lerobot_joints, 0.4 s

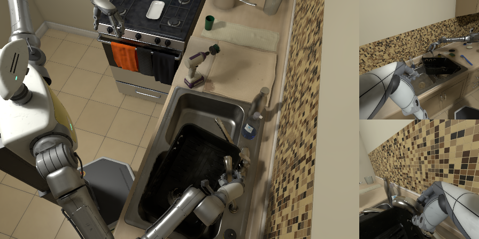R joints 2 69 0 107 72 -36 47, 629 -500 392, 35 60 -73, 93 -35 16, 21, tips 15 31 134, 24 68 136, 6 67 134, -12 63 131. L joints 59 100 -26 129 136 -64 9, 431 251 639, -24 -25 -94, -65 76 -3, 104, tips 9 10 133, 25 -112 135, 6 -113 135, -11 -113 131. Torso joints 892. Camera 293 -690 1449, 23 43 -87, 88 -47 0
{"right_j1.pos": 1.9, "right_j2.pos": 68.6, "right_j3.pos": -0.3, "right_j4.pos": 106.5, "right_j5.pos": 72.2, "right_j6.pos": -36.4, "right_j7.pos": 47.3, "right_grip.pos": 20, "right_thumb_x.pos": 15.3, "right_thumb_y.pos": 30.9, "right_thumb_z.pos": 133.9, "right_index_x.pos": 24.5, "right_index_y.pos": 68.0, "right_index_z.pos": 135.8, "right_middle_x.pos": 6.3, "right_middle_y.pos": 67.4, "right_middle_z.pos": 134.1, "right_ring_x.pos": -11.9, "right_ring_y.pos": 62.5, "right_ring_z.pos": 130.6, "left_j1.pos": 59.4, "left_j2.pos": 99.9, "left_j3.pos": -25.6, "left_j4.pos": 129.4, "left_j5.pos": 136.3, "left_j6.pos": -63.8, "left_j7.pos": 9.3, "left_grip.pos": 100, "left_thumb_x.pos": 8.8, "left_thumb_y.pos": 9.9, "left_thumb_z.pos": 133.1, "left_index_x.pos": 24.9, "left_index_y.pos": -112.4, "left_index_z.pos": 134.9, "left_middle_x.pos": 6.5, "left_middle_y.pos": -112.6, "left_middle_z.pos": 135.3, "left_ring_x.pos": -11.4, "left_ring_y.pos": -113.2, "left_ring_z.pos": 131.3, "t1.pos": 891.9}

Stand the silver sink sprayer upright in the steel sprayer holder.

{"right_j1.pos": 2.9, "right_j2.pos": 65.9, "right_j3.pos": 9.3, "right_j4.pos": 93.5, "right_j5.pos": 102.5, "right_j6.pos": -40.0, "right_j7.pos": 27.6, "right_grip.pos": 6, "right_thumb_x.pos": 16.3, "right_thumb_y.pos": 65.9, "right_thumb_z.pos": 119.9, "right_index_x.pos": 22.1, "right_index_y.pos": 44.8, "right_index_z.pos": 126.7, "right_middle_x.pos": 6.1, "right_middle_y.pos": 59.4, "right_middle_z.pos": 130.7, "right_ring_x.pos": -11.7, "right_ring_y.pos": 59.9, "right_ring_z.pos": 129.8, "left_j1.pos": 59.4, "left_j2.pos": 99.9, "left_j3.pos": -25.6, "left_j4.pos": 129.4, "left_j5.pos": 136.2, "left_j6.pos": -63.8, "left_j7.pos": 9.3, "left_grip.pos": 100, "left_thumb_x.pos": 8.8, "left_thumb_y.pos": 9.9, "left_thumb_z.pos": 133.1, "left_index_x.pos": 24.9, "left_index_y.pos": -112.5, "left_index_z.pos": 134.8, "left_middle_x.pos": 6.5, "left_middle_y.pos": -112.5, "left_middle_z.pos": 135.3, "left_ring_x.pos": -11.4, "left_ring_y.pos": -113.2, "left_ring_z.pos": 131.3, "t1.pos": 892.0}
